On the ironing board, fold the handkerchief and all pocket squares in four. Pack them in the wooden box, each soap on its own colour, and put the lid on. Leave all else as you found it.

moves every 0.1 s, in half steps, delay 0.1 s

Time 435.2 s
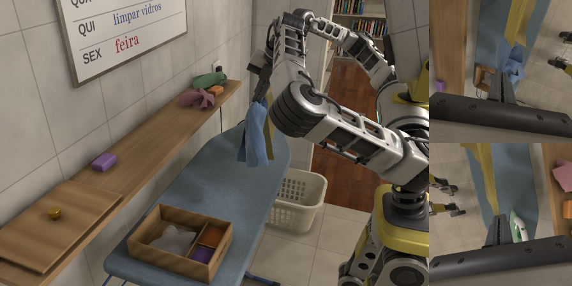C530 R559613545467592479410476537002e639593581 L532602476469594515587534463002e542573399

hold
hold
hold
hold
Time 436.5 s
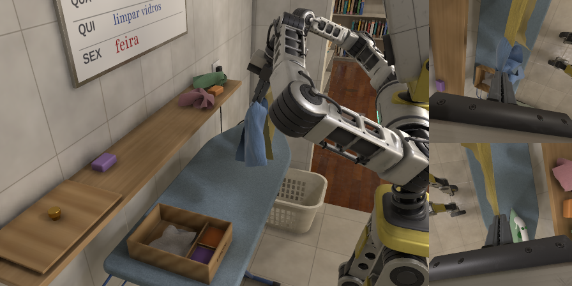C530 R560613545467592479410476537002e639593581 L532602476469594515587534463002e542573399

R506502517
R506502517
R506502517
R508502517
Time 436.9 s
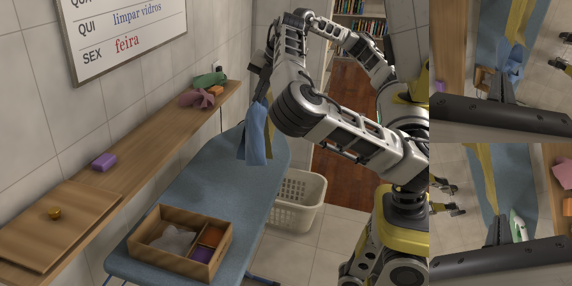C530 R560613547466592479410476537002e640593581 L533602476469594516586534463002e542573399

R508504519
R508504519
hold
R504502515
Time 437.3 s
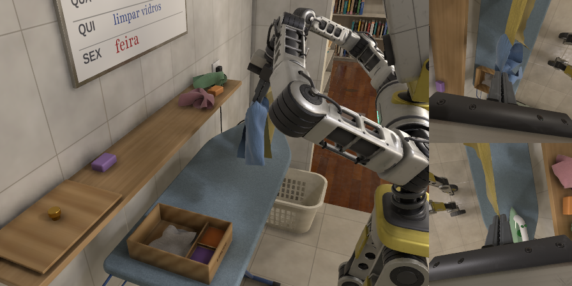C530 R561613548466592478410476537002e641594581 L533602477470594516586534463002e542573400

hold
hold
hold
hold
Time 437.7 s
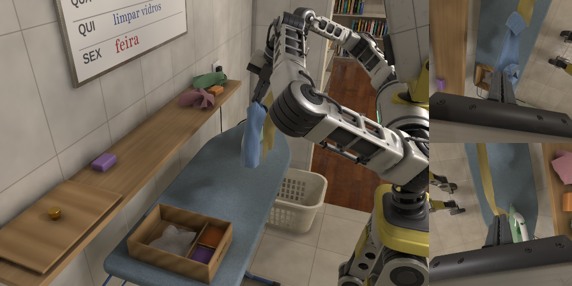C530 R562613550467592480411476538002e641594581 L532602475469594514587534464002e543573399

hold
L500500500
hold
hold
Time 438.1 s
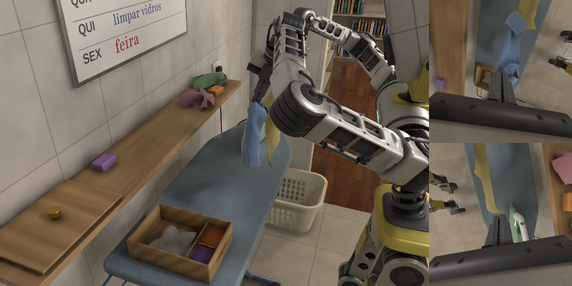C530 R562613550467592480411476538002e641594581 L532602475469594514587534464002e543573399

hold
hold
hold
hold
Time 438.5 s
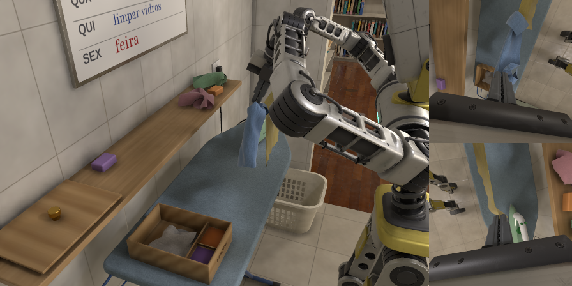C530 R562613550467592480411476538002e641594581 L532602475469594514587534464002e543573399

hold
hold
hold
hold
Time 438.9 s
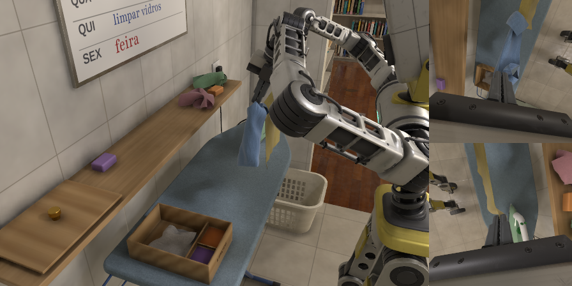C530 R562613550467592480411476538002e641594581 L532602475469594514587534464002e543573399

hold
hold
hold
hold
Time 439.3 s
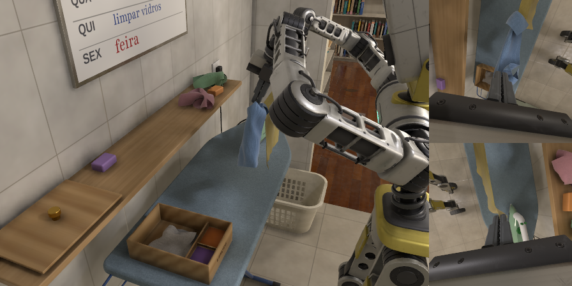C530 R562613550467592480411476538002e641594581 L532602475469594514587534464002e543573399

hold
hold
hold
hold
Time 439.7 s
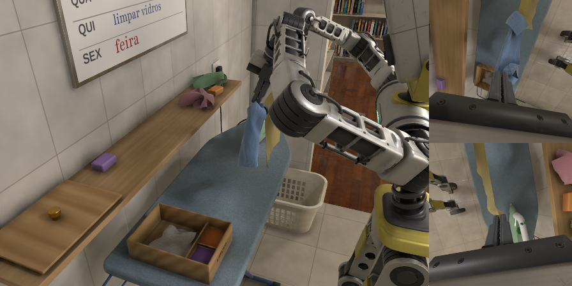C530 R562613550467592480411476538002e641594581 L532602475469594514587534464002e543573399

hold
hold
hold
hold
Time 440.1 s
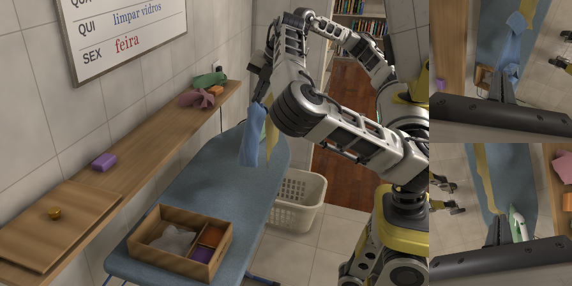C530 R562613550467592480411476538002e641594581 L532602475469594514587534464002e543573399

hold
hold
hold
hold
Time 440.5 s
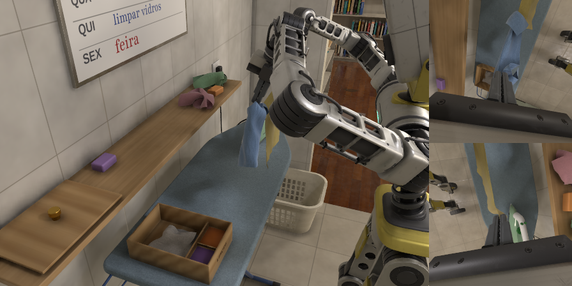C530 R562613550467592480411476538002e641594581 L532602475469594514587534464002e543573399

hold
hold
hold
R495504495498500502500 L492510501500500498500
R489508491 L484522502
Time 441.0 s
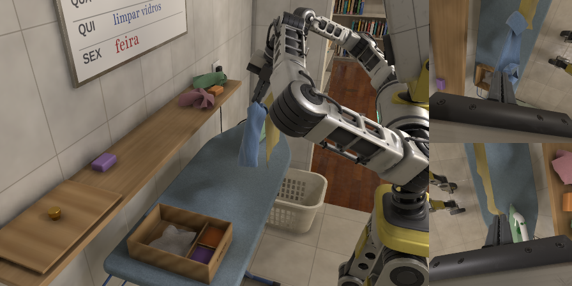C530 R561613550467592480411476538002e641594581 L532602475469594514587534464002e543573399

R482514485496498503500 L473538505502502498500
R476516481495498505500 L465548505504502497500
R473518476495498505500 L461556505506502497500
R471518476493498505500 L461560505506502497500
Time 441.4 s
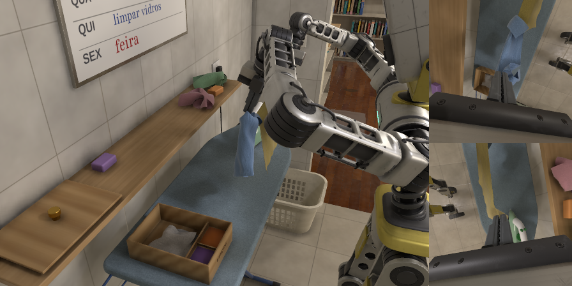C530 R557616546464591477411475538002e640595581 L526611476471594516587533464002e540578398

R473520476493498505500 L463564503504502497500
R475520477493498505500 L466564502504502497500e490536487
R477518477493498505500 L469564502506502497500e492534485
R479518477493498505500 L474564499504502497500e494532485
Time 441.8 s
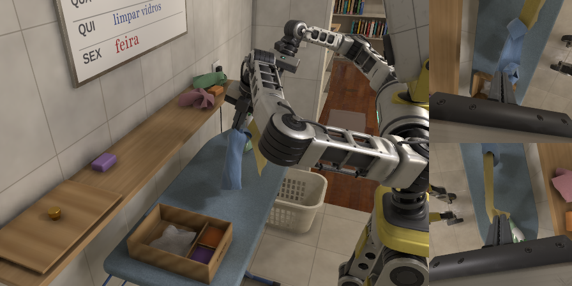C530 R551620541462588472411473538002e636596581 L518625477474594521587532463002e537587396

R481518479493498505500 L480564497504502497500
R481518479494498503500 L486564496505502495500
R483518480494498503500 L491566493503502494500
R485520480494498503500 L493568491503502494500
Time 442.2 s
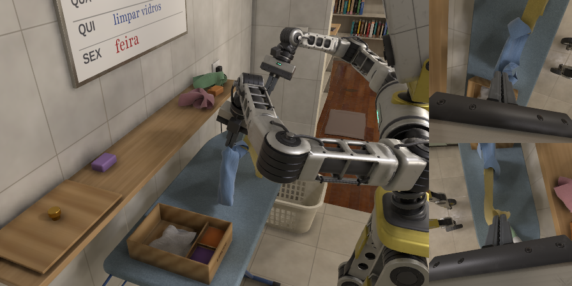C530 R547624536460585467411473538002e634597581 L514639477478594524588530463002e536594393

R486518482494498501500 L495568491503502494500
R486518482494498501500 L497568492501502494500
R486518484494498501500e492502499 L495568489501500494500
R488518484494498501500e492502499 L495570489501500494500
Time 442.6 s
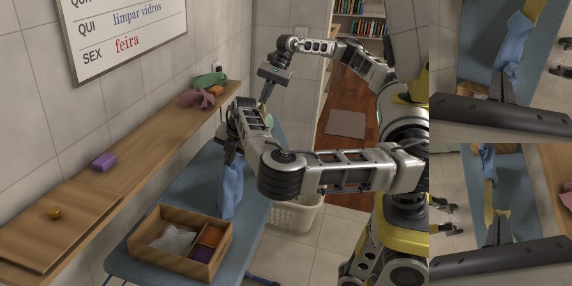C530 R543629532459583462411473538002e631599581 L513654475482595526589527462002e535603390

R488516482494498501500e490504499 L495570489501500494500
R490516485494498501500e492506499 L497570490501500494500
R492516487494498499500 L498568488501500494500
R494514487494500499500 L497560490501502494500
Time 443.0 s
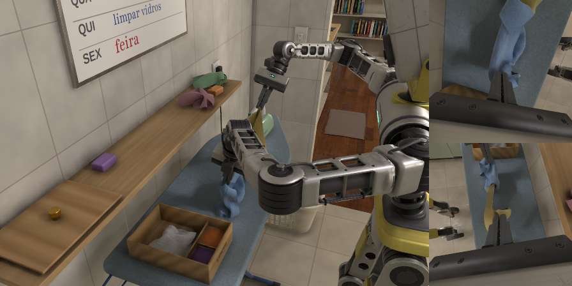C530 R541632529459581458411474537002e629600580 L512670472487596526590523463002e535610388

R495512491496500499500 L497548492
R497508494 L499534494500500498500
R498504498498500502500 L500516498
hold
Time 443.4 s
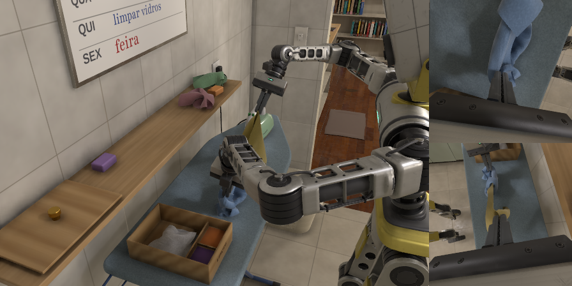C530 R540635527459580456411476538002e628601580 L511679471489596527590521462002e536616387

hold
hold
hold
L500500500
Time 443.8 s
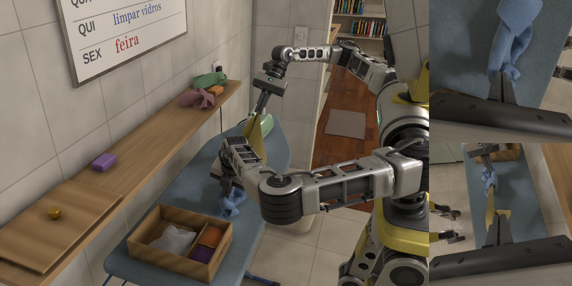C530 R540635527459579455411475538002e628601580 L511679471489596527590521462002e536616387

hold
hold
R500498500
R502494502
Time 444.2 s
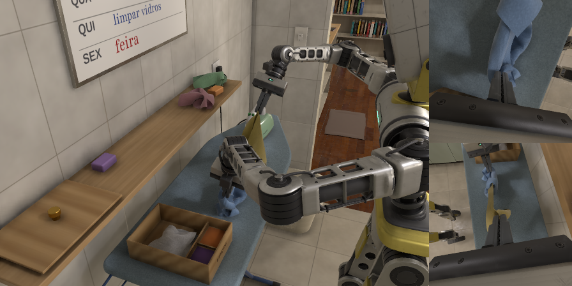C530 R540635527459579455411475538002e628601580 L511679471489596527590521462002e536616387

R503492504
R503492506500498498500
R503490506
R501490506
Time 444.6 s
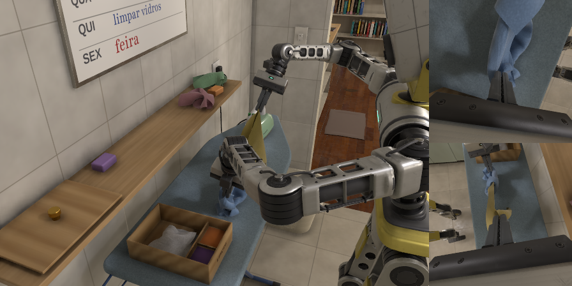C530 R541633528460580455410476537002e628601580 L511679471489596527590521462002e536616387

R503490506
R503490506
R503490506
R501490508
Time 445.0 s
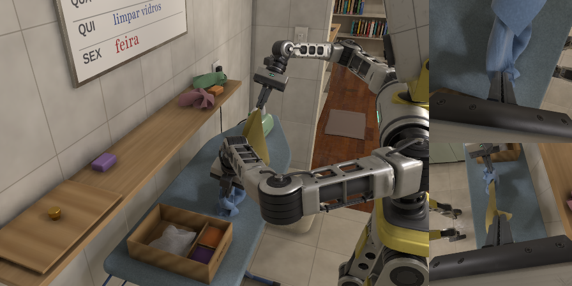C530 R541631529460580455410476537002e629600581 L511679471489596527590521462002e536616387

R503490508
R503492506
R503492506
R503490508
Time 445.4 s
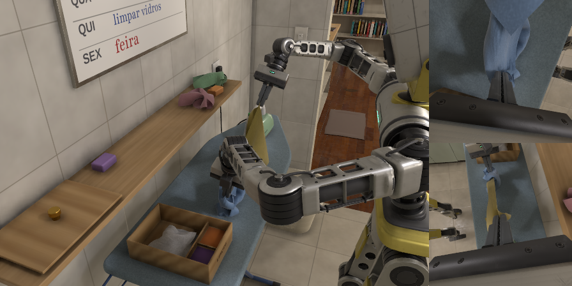C530 R542629531460580455410476537002e630600581 L511679471489596527590521462002e536616387

R503490508
R503490506
R503490506
R503488508
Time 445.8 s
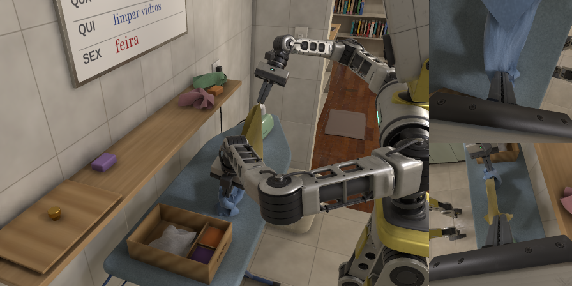C530 R542627532460580455410476537002e630599581 L511679471489596527590521462002e536616387

R503488508
R503490506
hold
hold
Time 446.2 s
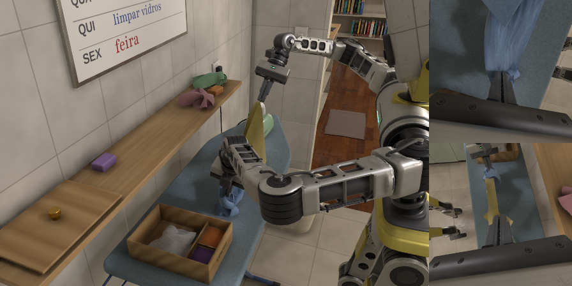C530 R543626533460580455410476537002e631599581 L512679471489596528590521462002e536616387

hold
hold
hold
hold
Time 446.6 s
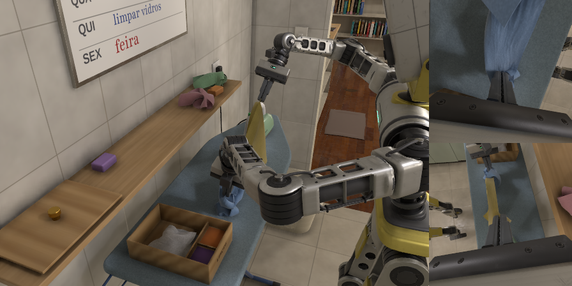C530 R543626533460580455410476537002e631599581 L512679471489596528590521462002e536616387

hold
hold
hold
hold
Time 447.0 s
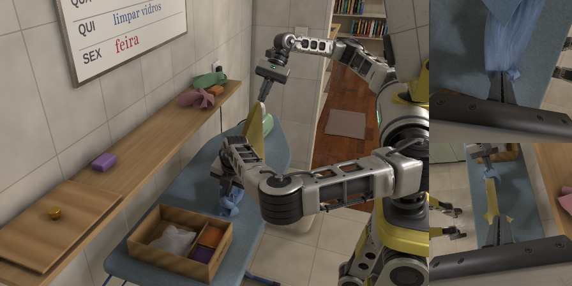C530 R543626533460580455410476537002e631599581 L512679471489596528590521462002e536616387

hold
hold
hold
hold
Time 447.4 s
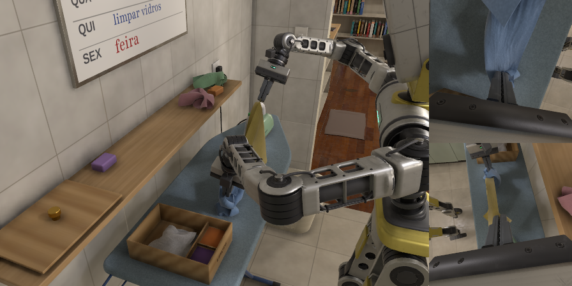C530 R543626533460580455410476537002e631599581 L512679471489596528590521462002e536616387

hold
hold
hold
hold
